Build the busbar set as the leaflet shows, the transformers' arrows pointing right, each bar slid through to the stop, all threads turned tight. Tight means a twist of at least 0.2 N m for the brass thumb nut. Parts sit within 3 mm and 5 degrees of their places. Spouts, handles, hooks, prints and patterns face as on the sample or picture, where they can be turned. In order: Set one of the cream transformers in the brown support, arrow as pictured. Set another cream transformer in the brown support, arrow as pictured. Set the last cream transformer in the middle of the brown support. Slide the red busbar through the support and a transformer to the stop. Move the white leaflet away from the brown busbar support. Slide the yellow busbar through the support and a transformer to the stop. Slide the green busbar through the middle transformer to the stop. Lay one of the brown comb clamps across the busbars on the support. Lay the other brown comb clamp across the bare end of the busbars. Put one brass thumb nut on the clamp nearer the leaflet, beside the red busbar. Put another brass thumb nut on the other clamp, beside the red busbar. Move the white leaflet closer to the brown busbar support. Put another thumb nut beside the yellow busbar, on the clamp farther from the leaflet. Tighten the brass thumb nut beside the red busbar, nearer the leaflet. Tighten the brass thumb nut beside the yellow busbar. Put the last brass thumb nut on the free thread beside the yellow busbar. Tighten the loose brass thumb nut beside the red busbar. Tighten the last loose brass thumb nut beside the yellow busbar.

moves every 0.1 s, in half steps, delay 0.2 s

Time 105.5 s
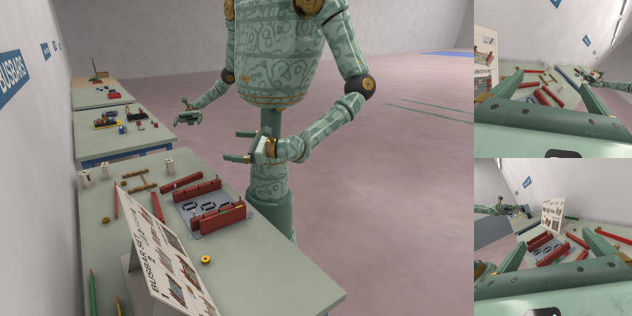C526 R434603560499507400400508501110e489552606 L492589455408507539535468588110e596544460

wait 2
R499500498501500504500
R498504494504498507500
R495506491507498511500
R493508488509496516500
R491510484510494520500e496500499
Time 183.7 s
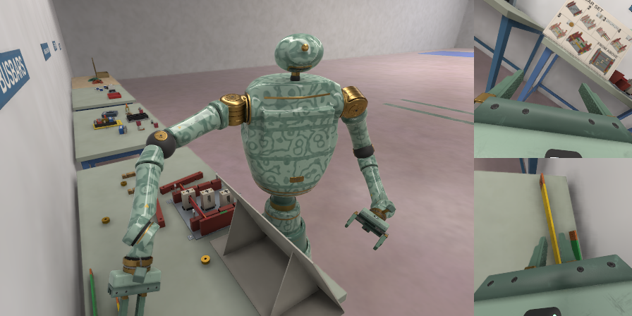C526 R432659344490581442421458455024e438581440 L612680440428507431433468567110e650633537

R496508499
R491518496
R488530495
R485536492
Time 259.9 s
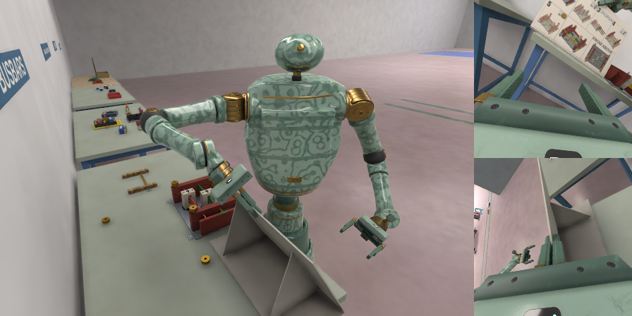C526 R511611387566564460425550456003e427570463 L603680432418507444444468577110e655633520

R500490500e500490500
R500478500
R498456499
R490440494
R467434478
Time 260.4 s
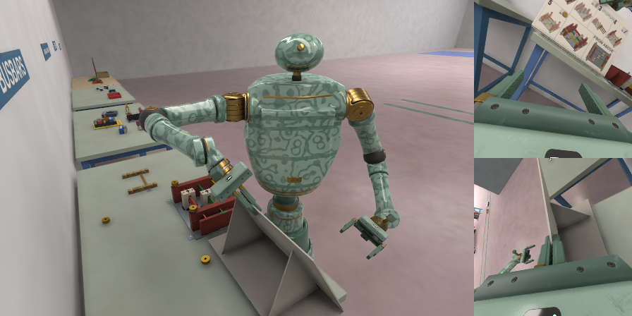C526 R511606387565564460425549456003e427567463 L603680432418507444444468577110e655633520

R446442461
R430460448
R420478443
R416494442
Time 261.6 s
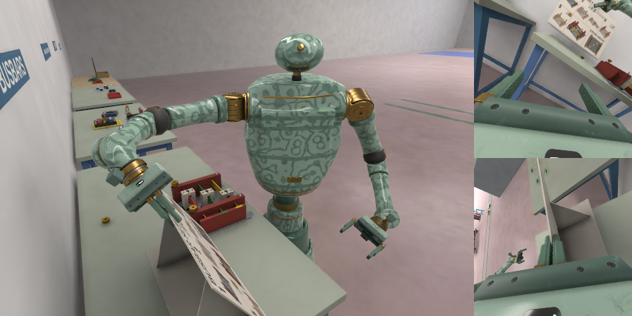C526 R459597364566563460426550456003e431567458 L603680431418508444444468577110e655633520

R410518536
R428524532500502500500
R448528524
R471526514
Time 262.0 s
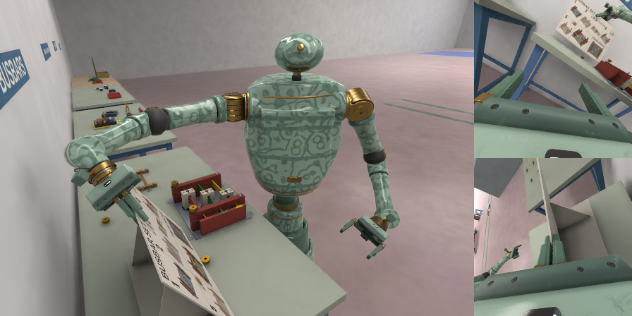C526 R440601371566563459425550456003e429568461 L603680432418508444444468577110e655633520

R488520507
R499510502
R501502502
hold
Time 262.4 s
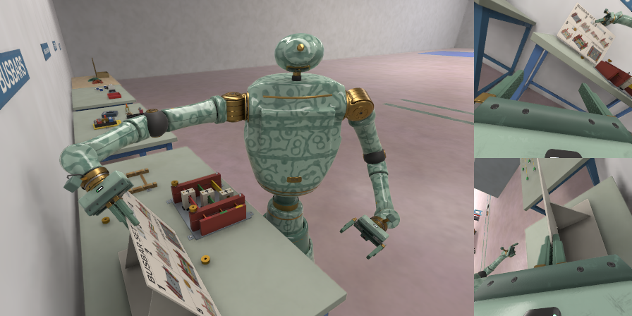C526 R436606372565563459425549456003e428570461 L603680431418508444444468577110e655633520

hold
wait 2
R503496503
hold
hold
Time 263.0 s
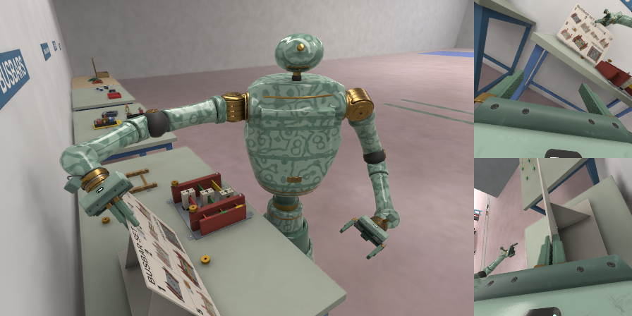C526 R436606372565564459425549456003e428570462 L603680431418507444444468577110e655633520

hold
R502506499501500498500
R501514502
R501516502
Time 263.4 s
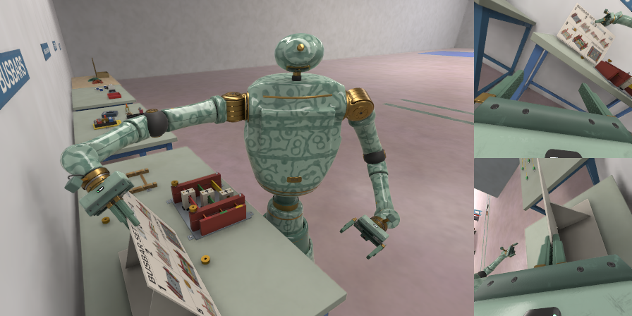C526 R436607372566563459425550457003e428570461 L603680432418507444444468577110e655633520

R501512502
R501510502
R501510502
hold
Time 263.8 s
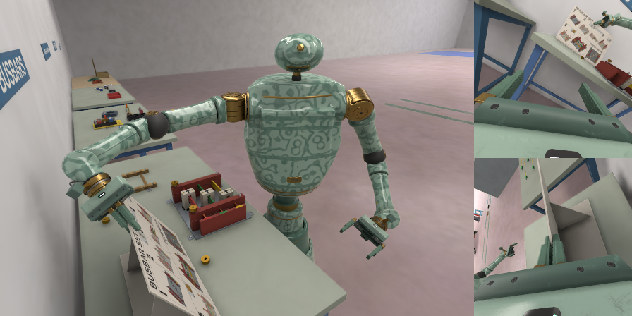C526 R436610372566563459425550457003e429572461 L603680432418507444444468577110e655633520

hold
hold
R500502500498500501540 L499496496501500498460
R500500500498500501540 L496490493504502493460
R497492503500500500540 L494484485507506486460
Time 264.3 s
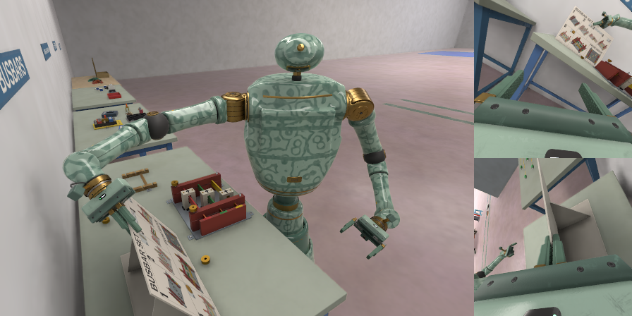C526 R436611373566563459425550457003e429572461 L603680431418508443444468577109e655633520

R491478505501500498513 L490476480509508481476
R481460507 L488468472514508474500
R471448514501500502500 L485462467515510469500
R455446533502498508500 L484458465514512467500
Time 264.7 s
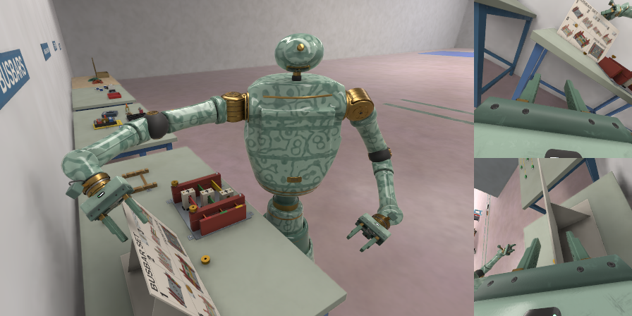C526 R435608373566563460425551457052e429570461 L601676428417521448444470577046e665628515

R445452556506496513500 L487460466514510467500
R442466576509494516500 L489458468516510467500
R441484588509494516500 L489456468516510467500e532440409
R442496594509494516500 L491458467516510467500
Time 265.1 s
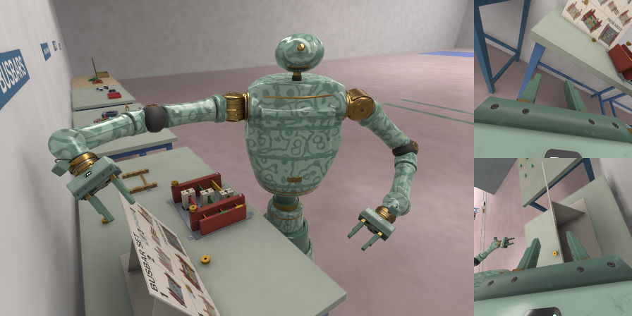C526 R424597382562569462423546457052e425564467 L597667420422546458444477579046e681611494

R443500596509492518500 L491458465514510467500
R443502596509492518500 L490458463514510465500
R445506595509492518500 L490458463514510465500
R442518594509492518500 L491456465514510465500
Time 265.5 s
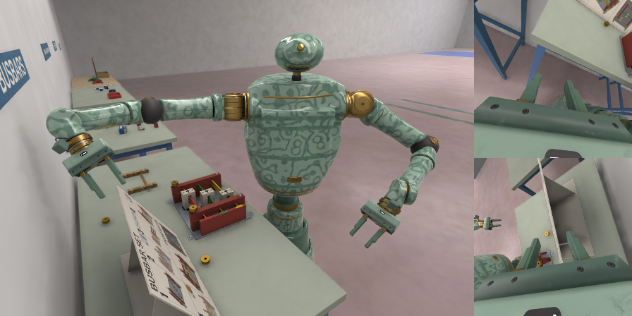C526 R412596403554578470419539456052e420563482 L595658412434569470445483582046e680607478

R441526590509494518500 L491456465514510465500
R440538586509494518500 L491454465512510466500
R441550582509492518500 L491454465512512466500
R443560575509492518500 L491454467511512464500
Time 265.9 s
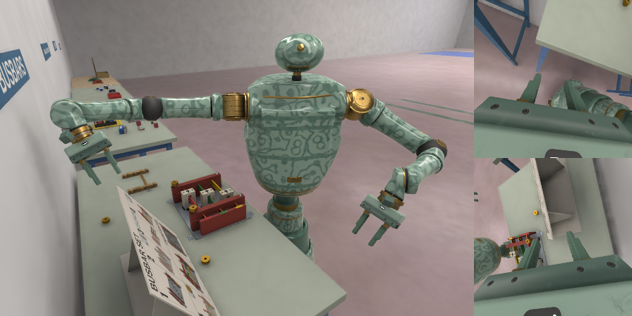C526 R399600423544587477416530455052e417566494 L593649404453586482448489584046e672602459

R446568568509494518500 L491452467511510464500
R448574561507494519500e500520531 L493452465512510466500
R448580555507494519500e502520524 L493452467512510466500
R453586548507494519500e503514518 L494458470509510471500
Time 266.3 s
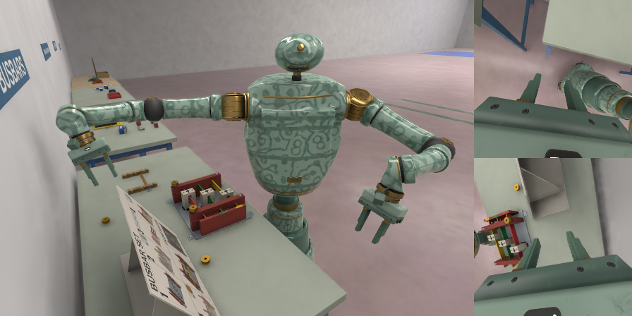C526 R387614439533593484415522452052e416570503 L591639396477597492453496588046e660591441

R455588541507494519500e503510510 L496464476506508476500
R457590540507494519500e503510503 L498476484504504482500
R458590538507494519500 L497486490503494489500
R458590536507494519500 L499492496503456495500
